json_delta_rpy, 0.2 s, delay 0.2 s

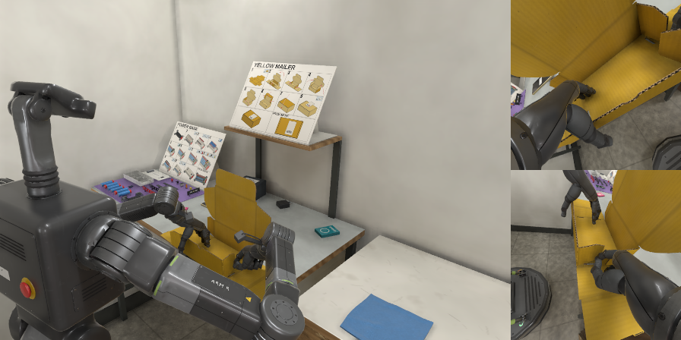R 412 -238 25, -26 21 -94, 69 72 -3, 0, tips 33 78 95, 28 107 122, 6 40 64, -10 38 59, -22 38 54. L 461 -1 23, -10 3 -99, -97 23 11, 96, tips 16 8 123, 21 -104 125, 4 -107 125, -13 -107 122, -28 -104 103. Base. Camera -376 -771 720, 80 50 -34, 53 -85 0

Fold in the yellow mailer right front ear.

{"right": {"position": {"x": -7.3, "y": 16.2, "z": 4.7}, "rotation": {"roll": -0.4, "pitch": 7.5, "yaw": -1.1}, "index": {"index_x": 0.6, "index_y": 2.0, "index_z": -0.5}}, "left": {"position": {"x": 0.3, "y": 0.0, "z": -0.2}, "grip": 0.87}}
